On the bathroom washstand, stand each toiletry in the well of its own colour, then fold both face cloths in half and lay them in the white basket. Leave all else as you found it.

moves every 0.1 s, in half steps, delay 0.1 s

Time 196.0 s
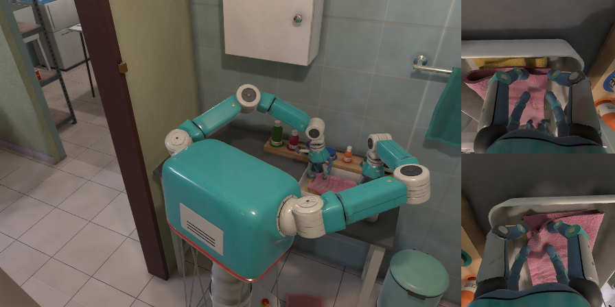C536 R627740522500600500404500473042t500472623i528500623m500528623r472500623e624675451 L585742544519598490475515596043t500528623i528500623m500472623r472500623e509663566

R500444498 L498442498
R498436498 L496434499
R500432492 L492432498
R501428486 L484430498
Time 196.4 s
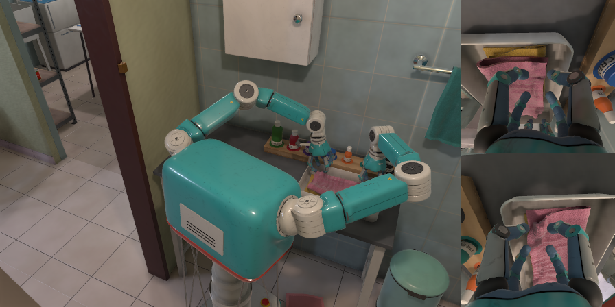C536 R627731522500600500404500473042t500472623i528500623m500528623r472500623e623671450 L585732544519598490475514596043t500528623i528500623m500472623r472500623e507658565

R503424476e495464476 L473424500
R507418463e495460468 L463418502
R506416456e494462462 L455418500
R506420456 L455420500
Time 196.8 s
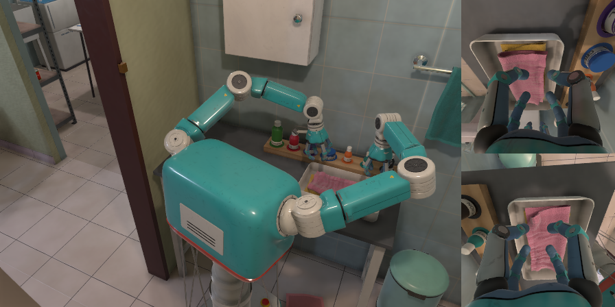C536 R628715517500600500404500473042t500472623i528500623m500528623r472500623e622664445 L579716544519598490475514596043t500528623i528500623m500472623r472500623e500648567

R505432462 L461432501
R504448472 L471448500
R502466482 L482468500
hold
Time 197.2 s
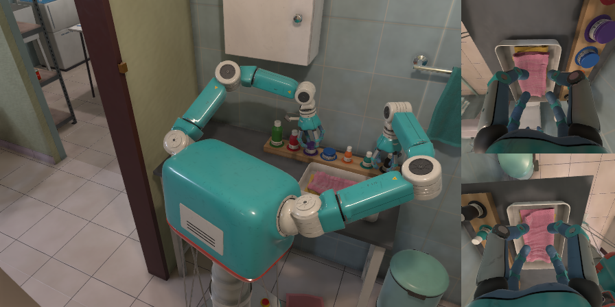C536 R629701509500600500404500473042t500472623i528500623m500528623r472500623e621659438 L571702545519598491475514596043t500528623i528500623m500472623r472500623e491639568

L498496500
hold
hold
hold
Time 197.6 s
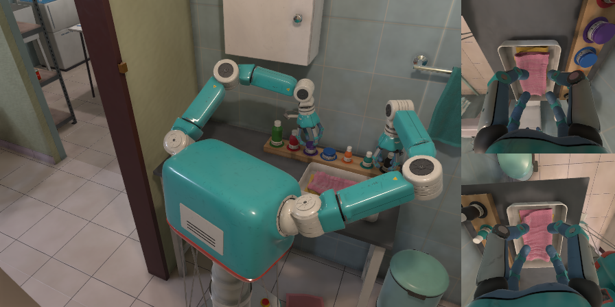C536 R629699508500600500404500473042t500472623i528500623m500528623r472500623e621658437 L571701545519598491475514596043t500528623i528500623m500472623r472500623e491638568

hold
hold
hold
hold
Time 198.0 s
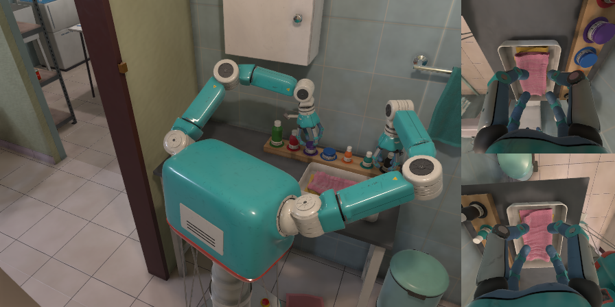C536 R629699508500600500404500473042t500472623i528500623m500528623r472500623e621658437 L571701545519598491475514596043t500528623i528500623m500472623r472500623e491638568

hold
hold
hold
hold
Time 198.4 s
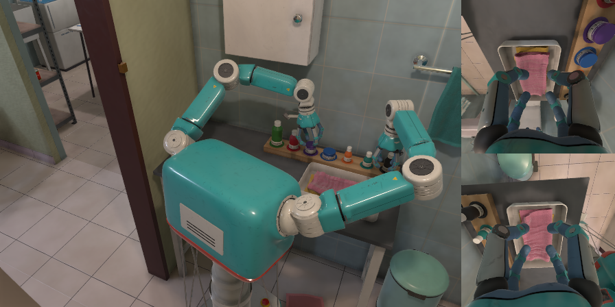C536 R629699508500600500404500473042t500472623i528500623m500528623r472500623e621658437 L571701545519598491475514596043t500528623i528500623m500472623r472500623e491638568

hold
hold
hold
hold
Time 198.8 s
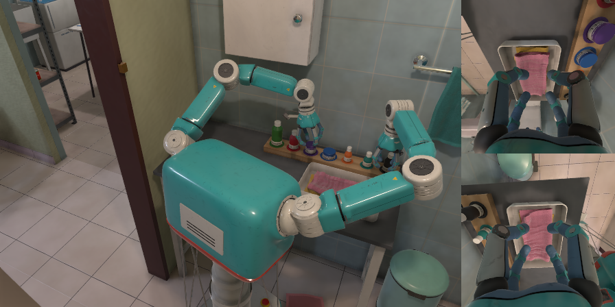C536 R629699508500600500404500473042t500472623i528500623m500528623r472500623e621658437 L571701545519598491475514596043t500528623i528500623m500472623r472500623e491638568

done
